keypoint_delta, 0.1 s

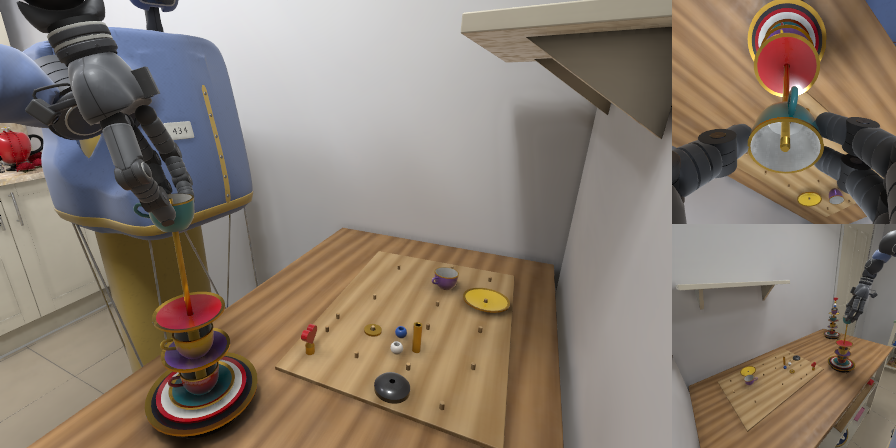R -221 132 454, 28 96 7, -23 0 97, 47, tips 0 -35 176, 15 34 178, -15 35 178. Base. Camera 475, 0 35 94, 100 1 0

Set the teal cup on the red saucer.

R499546500498499515505499486t500509498i500494499m500492499 B500500500
